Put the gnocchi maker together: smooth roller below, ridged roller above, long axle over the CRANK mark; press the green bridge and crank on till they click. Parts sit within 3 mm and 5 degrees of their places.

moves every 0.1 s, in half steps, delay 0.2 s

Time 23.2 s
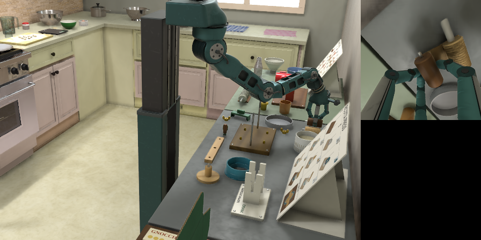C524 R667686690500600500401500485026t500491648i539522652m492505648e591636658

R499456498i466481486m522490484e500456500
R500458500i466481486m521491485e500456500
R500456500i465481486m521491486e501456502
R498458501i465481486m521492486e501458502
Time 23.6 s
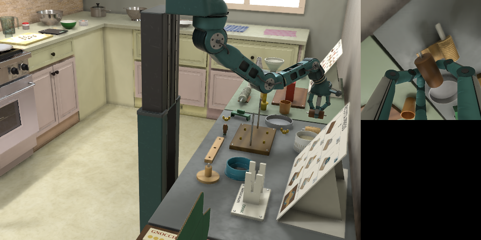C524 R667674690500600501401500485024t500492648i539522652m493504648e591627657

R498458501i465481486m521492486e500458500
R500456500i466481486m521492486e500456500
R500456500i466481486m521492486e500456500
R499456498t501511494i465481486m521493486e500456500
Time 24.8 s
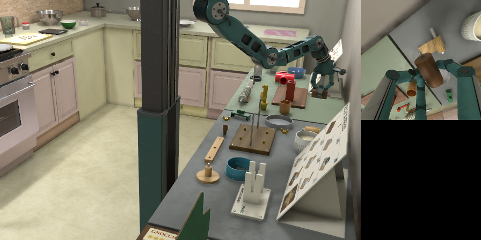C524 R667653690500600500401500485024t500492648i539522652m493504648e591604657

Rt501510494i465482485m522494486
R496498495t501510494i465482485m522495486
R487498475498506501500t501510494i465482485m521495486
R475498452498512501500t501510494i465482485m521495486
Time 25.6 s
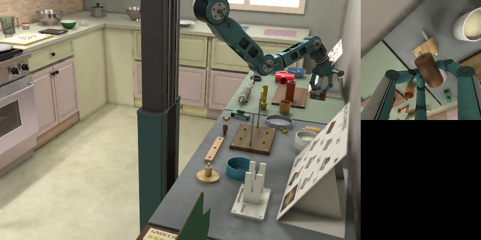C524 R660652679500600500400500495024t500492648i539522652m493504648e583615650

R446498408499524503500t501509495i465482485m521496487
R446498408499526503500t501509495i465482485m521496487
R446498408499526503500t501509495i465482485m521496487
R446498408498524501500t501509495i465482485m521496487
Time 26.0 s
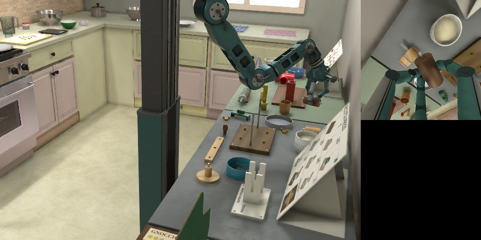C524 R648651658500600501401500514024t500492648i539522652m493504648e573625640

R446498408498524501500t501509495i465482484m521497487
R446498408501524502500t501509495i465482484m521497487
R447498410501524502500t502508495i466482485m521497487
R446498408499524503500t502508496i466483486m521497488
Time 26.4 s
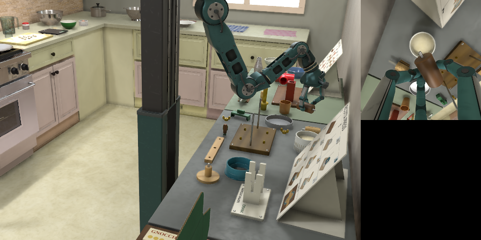C524 R636651639500600501405500532024t500492648i539522652m493504648e564631632

R445498409499524503500t502508496i466483486m521497488
R445498410498524501500t502508496i466482486m521498488
R445498410498526501500t502508495i465482485m521498487
R445498410498526501500t502508496i465482485m521498488
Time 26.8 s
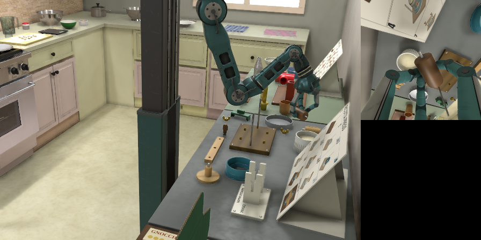C524 R624651619500600502413499549025t500492648i539522652m493504648e555634626

R446498408500524500500t502508495i466482485m521498487
R447498410500524500500t502508496i466483486m521498488
R445498410499526503500t502508496i466482485m521498488
R445498410499526503500t502507496i465482485m521498488
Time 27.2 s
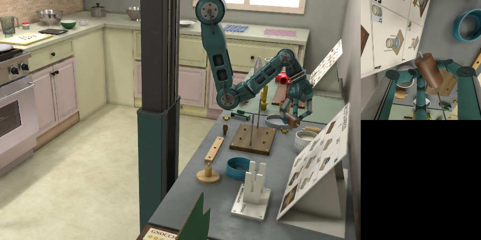C524 R612650599501600503424499564025t500492648i539522652m493504648e548636621

R445498410498524501500t502508496i465482485m521499488
R445500410498526501500t502507496i466482485m521499488
R445500410498526501500t502507496i466483485m521499488
R445500410498526501500t502507496i465482485m521499488
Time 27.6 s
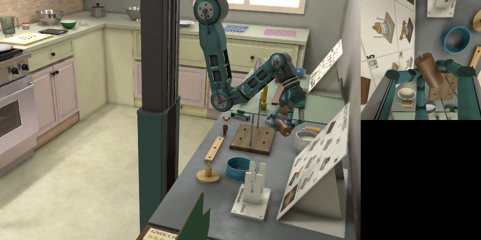C524 R599650579501600502437499578025t500492649i539522652m493504648e545636616

R445502410498526501500t502507496i465482484m521499488
R445502410500528500500t502507496i465482484m521500488
R445504410500528500500t502507496i466483485m521500488
R446510412499528503500t502507496i466483485m521500488
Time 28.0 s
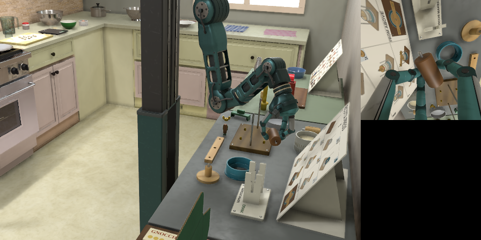C524 R587651560501600502454498589025t500492648i539522652m493504648e544635610

R452518421499528503500t502507497i466483485m521500489
R461526436499526503500t502506497i465482485m521500489
R478530464498516501500t502506497i465482485m521500489
R493530490t502507496i465482484m521501489
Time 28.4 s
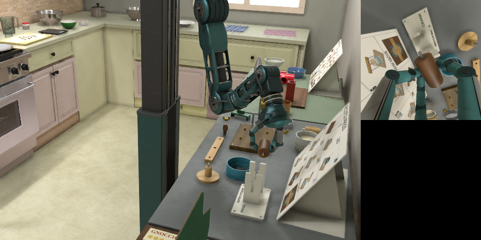C524 R575655540501600503477497597025t500491649i539522652m492504648e543634603

R501520502t502507496i465483484m521501488
Rt502506497i465483485m521501489
Rt502506497i466483485m521500489
Rt502506497i466483485m521500489
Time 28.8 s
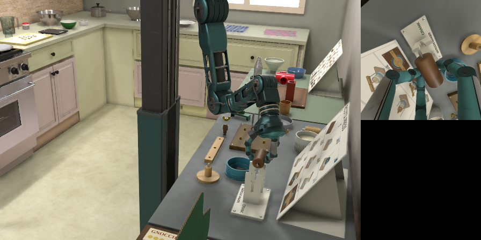C524 R574659539501600502479498598025t500492649i538522652m492504648e542634604

Rt502506496i465483484m521500489
Rt502506496i465483484m521500489
Rt502506496i465483484m521500489
Rt502506497i466483485m521500489
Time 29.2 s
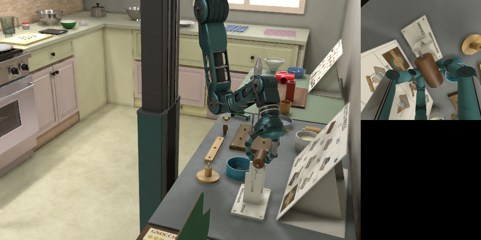C524 R574659539501600502479498598025t500491648i538522651m492504648e542634604

R497502499t502506497i466483485m521500489
R489516496496498502500t502506497i465483485m521500489
R482532495495498504500t502506497i465483484m521500489
R486546498497498503500t502506497i465483484m521500489
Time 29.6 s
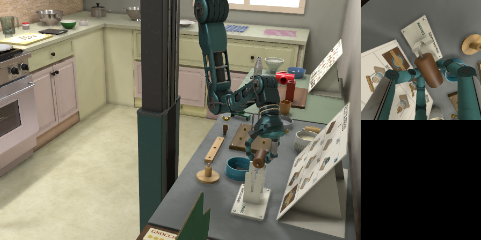C524 R574660538501600502478499598025t500491648i538522651m492504648e541635605

R494550501t502506497i465483485m521500489
R499548503t502506497i466483485m521500489
R500538500t502506497i465483485m521500489
R502520499t502506497i465483484m521500489
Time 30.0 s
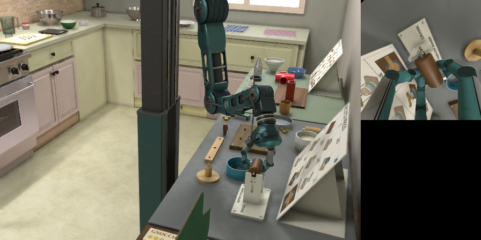C524 R571670538499600500477500597025t500491648i538522651m492504648e538636610

Rt502506497i465483484m521500489
Rt502506497i465483485m521500489
Rt502506497i466484485m521500489
Rt502506497i465484485m521500489
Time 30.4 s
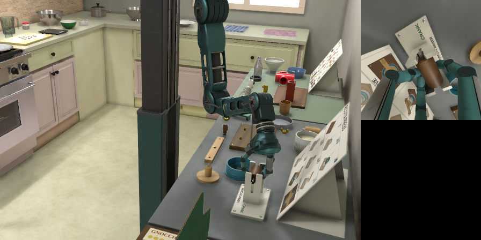C524 R571673538499600500477500597025t500491648i538522651m492504648e538636610

Rt502506497i465483484m521501489
Rt502506497i465483484m521501489
Rt502506497i465483484m521501489
Rt502506497i465484485m521500489
R500502500t502506497i465484485m521500489
R500504500t502506497i465484485m520501490
R501508502t502506497i465483485m520501490
R501510502t502506497i465483485m520500490
R500510500t502506497i465484485m521500490
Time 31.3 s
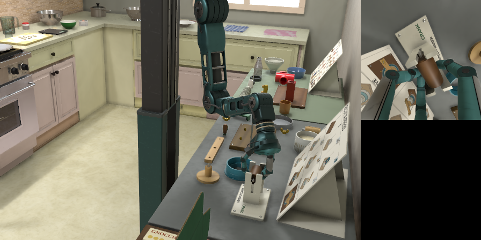C524 R571674538499600500477500597025t500491648i538522651m492504648e538636611

R500510500t502506497i465484485m521500490
R498510501t502506497i465483484m521500489
R498510501t502506497i465483485m521500489
R500510500t502506497i465484485m521500489
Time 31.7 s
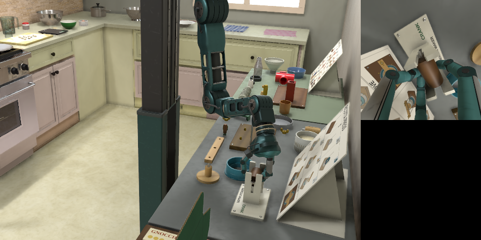C524 R571677538499600500477500597025t500491649i538522651m492504648e537636611

R500512500t502506497i465484485m521500489
R500512500t502506497i465484485m521500489
R500510500t502506497i465484485m521500489
R500510500t502506497i465484485m521500489
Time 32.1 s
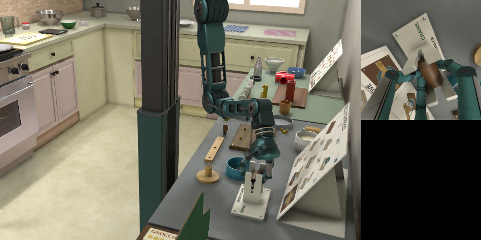C524 R571679538499600500477500597025t500491649i538522651m492504648e537637612

R501510502t502506497i465484485m521500489
R501510502t502506497i465484485m521500489
R500510500t502506497i465484485m521500489
R500512500t502506497i465484485m521500489
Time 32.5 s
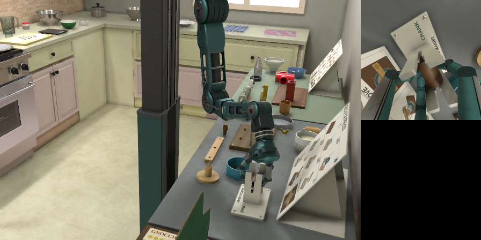C524 R571682538499600500477500597025t500491649i538522651m492504648e537637612

R500512500t502506497i465484485m521500489
R500510500t502506497i465484485m521500489
R500510500t502506497i465484485m521500489
Rt502506497i465484485m521500489
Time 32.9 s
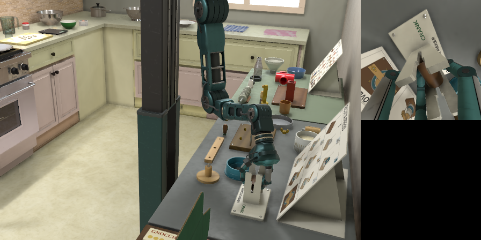C524 R571684538499600500477500597025t500491649i538522651m492504648e537637613

Rt502506497i465484485m521500489
R500500500500500500500t502506497i465484485m521500489
Rt502506497i465484485m521500489
Rt502506497i465484485m521500489
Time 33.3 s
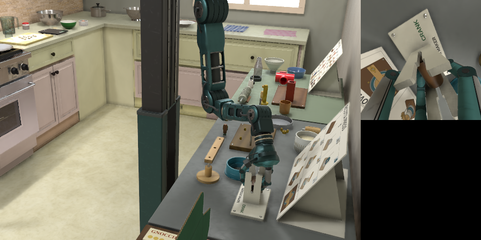C524 R571685538499600500477500597025t500491649i538522651m492504648e537637613

Rt502506497i465484485m521500489
Rt502506497i465484485m521500489
Rt502506497i465484485m521500489
Rt501503498i481491495m510498495
R500500500t500499500i500500501m501500500
R500498500i501500500m499500500
Rt500498500m499501500
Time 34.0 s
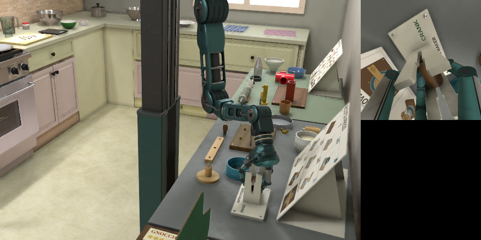C524 R571684538499600499477500597026t500491649i540523652m492505649e537637613

R498498501t500498500i500500499m498501500
R498496501t500497500i501500500m497501500
R498486501t500483502i507504500m485509502
R500470500t500474503i512507501m473516503
R500448500t500472503i515509501m468518502
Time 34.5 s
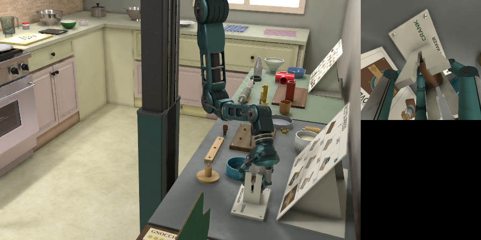C524 R571684538499600500477500597032t500487649i542524652m489506649e537637613

R501430502t500476501i515509500m477513501
R503422501t500480501i515509500m484509501
R502422499t500486500m491505501
R500440500i504502500
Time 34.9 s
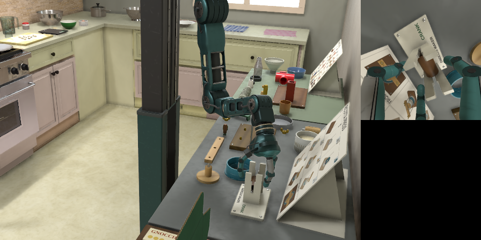C524 R571671538499600499477501597092t500454652i559534653m458524652e538636610

R500472500i499499500
Ri497498500
Ri497498500
Ri496498500
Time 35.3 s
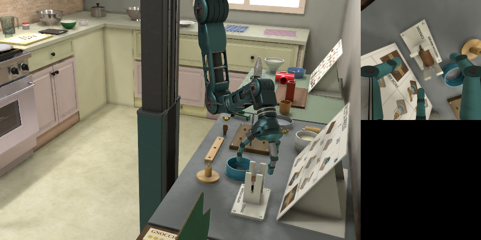C524 R571661538499600499477500597108t500443652i564537653m451528653e540635607

Ri496498500
Ri496498500
Ri496498500
Ri496498500
Ri496498500
Ri496498500
Ri496498500
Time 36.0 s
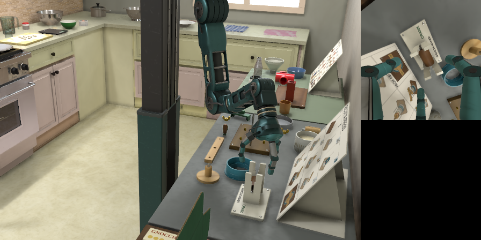C524 R571661538499600500477500597102t500443652i556532653m451528653e540635607

Ri496497500
Rt500498500i499500500
R508496514500496500500t500501500i496498500
R521488537501490502500t500501500m503498500
R533482560502484505500t500508500i488493500m512493499
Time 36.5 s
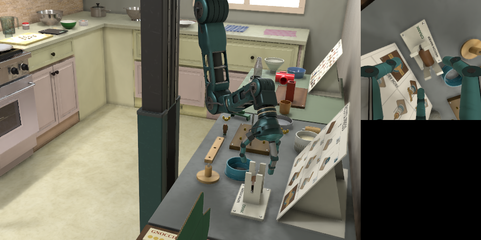C524 R572661538499600500477500597100t500442652i553530653m451528653e540635607

R545482578501478506500t500499500i499500500m501500500
R552484589502474505500t500499500i501500500m496502500
R554488592503474503500i503502500
R553494590503474501500
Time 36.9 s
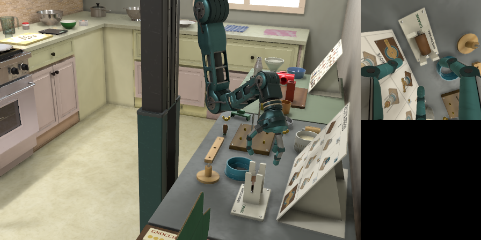C524 R581657555495600500461498592092t500445652i548527653m455526653e541636613

R553498590503474501500
R553500590503474501500
R555502590502474499500
R555506591502474499500
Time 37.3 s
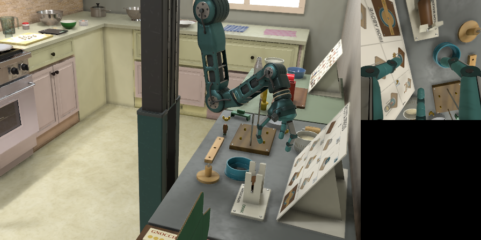C524 R591656572494600500446497584095t500444652i548528653m452528653e541637619

R555506591502474499500
R555508590502474499500
R556508589504474498500
R556510589504474498500
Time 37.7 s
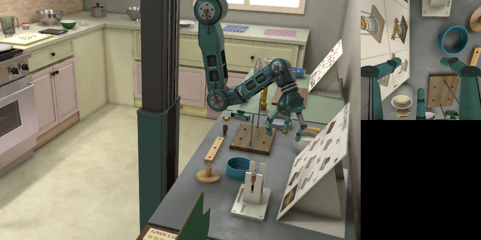C524 R604657592494600498430497572095t500444652i548528653m452528653e543637622

R556510589503474497500
R556512587501474497500
R556512589502474499500
R558514588504474498500
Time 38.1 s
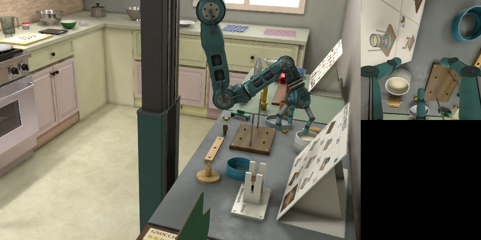C524 R617660614495600498416497554095t500444652i548528653m452528653e549636626

R560514587503474497500
R559516585501474497500
R558516586501474497500
R558518586504474498500
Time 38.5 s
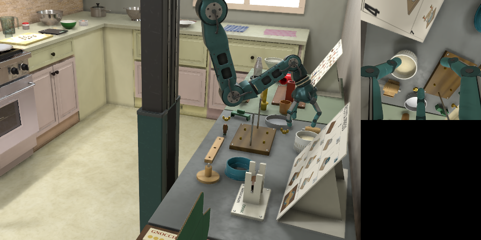C524 R629663631496600498408497539095t500444652i548528653m452528653e557633631

R559520584504474498500
R559522584501472497500
R559522584501470497500
R560526583503470497500
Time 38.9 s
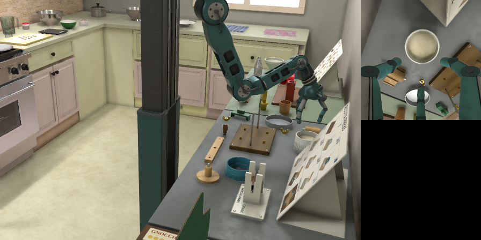C524 R642667650497600498402497520095t500444652i548528653m452528653e567629638

R560530581505468496500
R554538573503468497500
R547544562503468497500
R531544541503476497500
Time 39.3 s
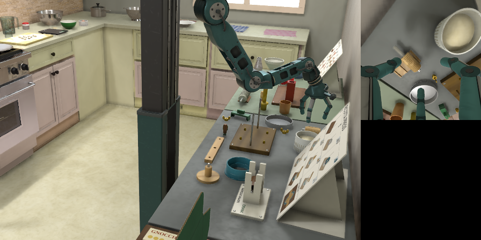C524 R655673668498600499400498496095t500444652i548528653m452528653e578621645

R513538514
R502526499
hold
hold
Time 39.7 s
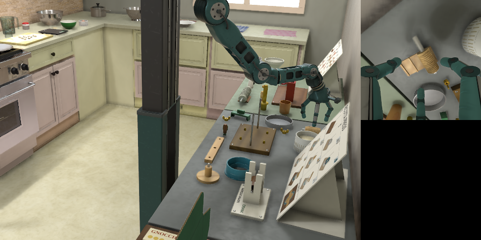C524 R660682675499600499402499483095t500444652i548528653m452528653e582617648

hold
hold
R500502500
R500506500
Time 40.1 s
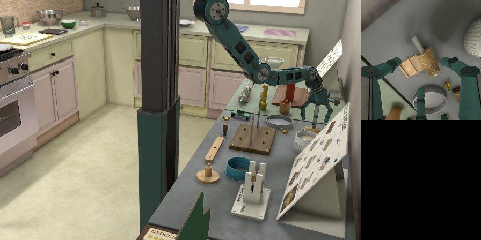C524 R660683675500600500401500483095t500444652i548528653m452528653e582617647

R498508501
R499510503
R498512501
R500512500
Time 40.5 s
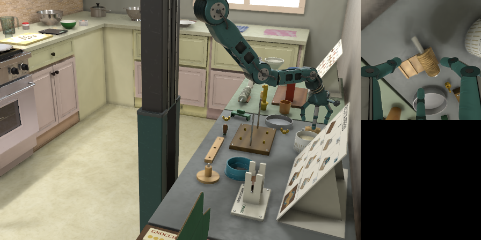C524 R660684675500600500401500483095t500444652i548528653m452528653e582617648

R500510500
R500510500
R500512500
R500512500
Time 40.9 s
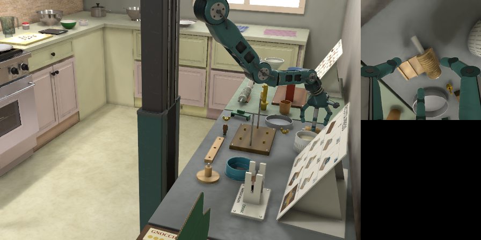C524 R660687675500600500401500483095t500444652i548528653m452528653e582616648

R500510500
R500510500
R500510500
R500510500
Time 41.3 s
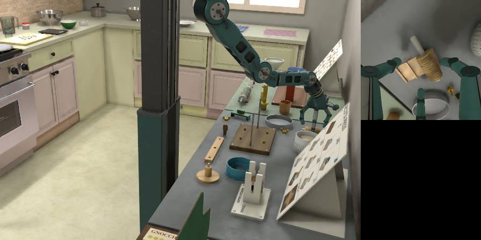C524 R660689675500600500401500483095t500444652i548528653m452528653e583616648

R500510500
R500506500
hold
hold
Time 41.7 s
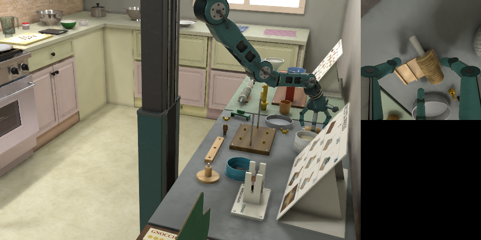C524 R660691675500600500401500483095t500444652i548528653m452528653e584615648

Rt500505500i496498500m504498500
Rt500511500i491495500m509495500
Rt500512500i490494500m510494500
Rt500512500i490494500m510494500
Rt500512500i501501500m510494500
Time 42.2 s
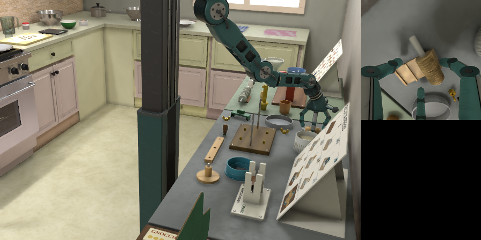C524 R660692675500600500401500483083t500452652i543525653m457525653e584615648

Rt500512500m511494500
Rt500512500m511494500
Rt500512500m511494500
Rt500512500m511494500
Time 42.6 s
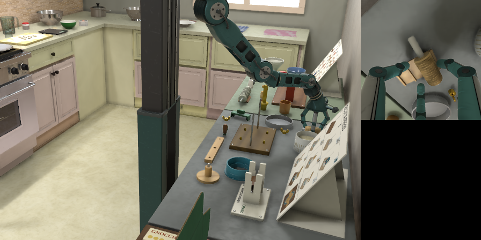C524 R660692675500600500401500483062t500467652i542524653m469518653e584615648

Rt500507500m511494500
Rt500505498i489494499m508496497
Rt500501500i499499500m502499500
Rt500502500i495497500m502499500
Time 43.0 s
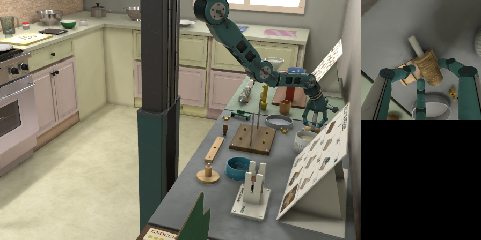C524 R660692675500600500401500483045t500479652i543525653m482511653e584615648

Rt500507498i490494498m509495496
Rt500516492i476486493m521488487
Rt500522487i467481486m528484479
Rt500512493i474485490m520489487
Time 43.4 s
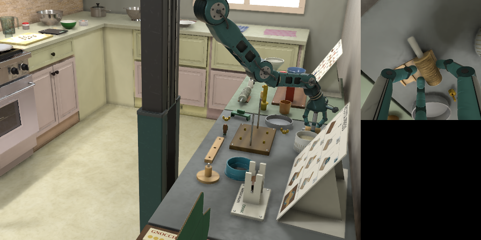C524 R660692675500600500401500483033t500484651i537522652m487508651e584615648

Rt500504498i475486492m514492492
Rt500502499i473485491m512494493
Rm512494493
Ri474485491m513495492
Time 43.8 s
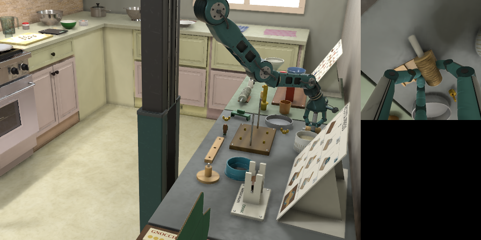C524 R660692675500600500401500483026t500491647i538522652m491505648e584615648

Rm513495492
Ri473485490m513495492
R500488500t500504498i472485490m514495492
R500464500i472484490m515495491
R496444495500504500500t501505498i471484489m516495491
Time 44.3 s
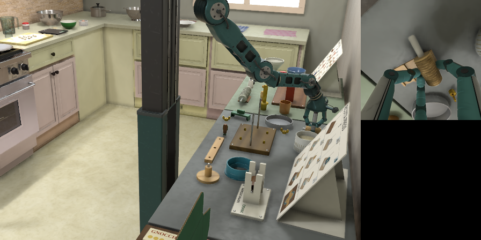C524 R660692675500600500401500483026t500491648i538522652m491505649e583615648

R486436489500510500500t501506497i469483488m518495490
R472440477499520503500t501508495i466481485m520493487
R456448465498532505500t501509494i464480484m522493485
R442456451498542505500t501509495i464480484m522493485
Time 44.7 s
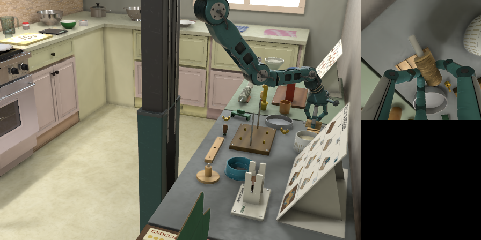C524 R658680674500600500401500488026t500491648i538522652m491505649e578620646

R433462442498544505500t501508495i466481485m522494485
R425466434498544505500t501508496i466482486m522494486
R421470430499544507500t501507496i466482485m522494485
R418476427501542506500t501507496i465481485m522494486
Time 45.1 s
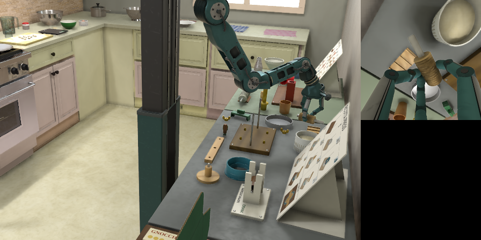C524 R645671663497600500402497518025t500492647i538522652m492505648e568628641

R418482427501540506500t501507496i465481485m522495486
R419486426499540507500t501507496i465482485m522495486
R419488426499540507500t501507497i466482485m522495486
R419492424500538504500t501506497i465482485m522495486
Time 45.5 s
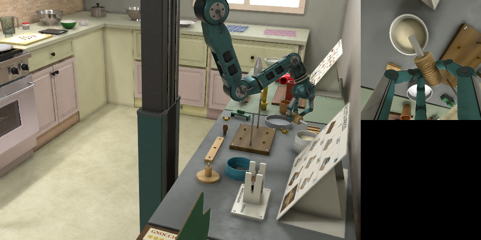C524 R627666647494600503412493547025t500491647i538522652m492505648e556633635

R419494424500538504500t501506496i465481484m522496486
R416494423501538506500t501506496i465482484m522496486
R417494425501536506500t501506496i465482484m522496486
R419496426499536507500t501506497i466482485m522496486
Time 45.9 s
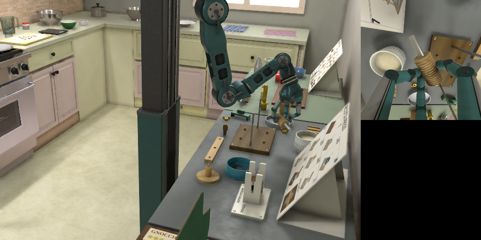C524 R609664631492600506430491571025t500491647i538522652m491505648e543637629

R418496427499536507500t501505497i466482485m522497486
R418496427501536506500t501505497i466482485m522497486
R415496426500536504500t502505498i466482485m522497487
R416496428498536505500t502505498i466482485m522498487
